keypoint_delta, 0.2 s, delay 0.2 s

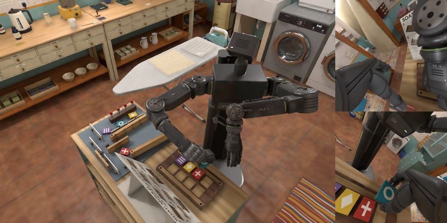R 165 976 641, 0 100 2, 82 -1 57, 49, tips 12 8 104, 20 69 105, 5 69 105, -8 35 47, -18 35 43. L 251 844 586, 0 100 0, 6 0 100, 81, tips 13 10 103, 18 -89 104, 3 -90 105, -11 -90 102, -24 -88 86. Base. Camera 1936, -1 70 72, 100 2 0

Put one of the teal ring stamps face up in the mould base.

R517563450516500497482502493t501523496i499487499m500488498r500499501l500500500 L500500500500500500500500500 B500500500
